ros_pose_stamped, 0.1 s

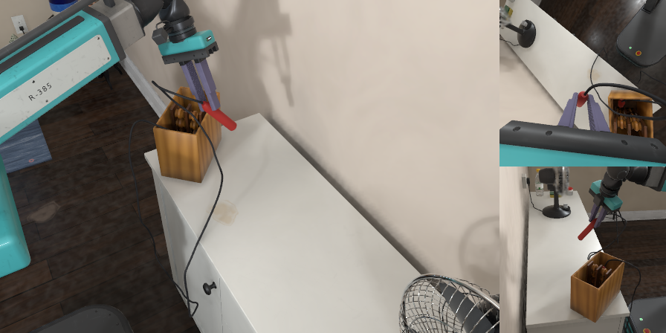R 615 51 296, 14 -38 -92, -50 77 -39, 24. Camera 249 -739 921, 38 62 -69, 86 -51 1
pose: {position: {x: 0.6146, y: 0.0511, z: 0.2964}, orientation: {x: -0.269, y: 0.941, z: -0.204, w: 0.015}}
gripper: {position: 0.0236}

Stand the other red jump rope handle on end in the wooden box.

pose: {position: {x: 0.5959, y: 0.0876, z: 0.2974}, orientation: {x: -0.338, y: 0.924, z: -0.176, w: -0.016}}
gripper: {position: 0.0095}
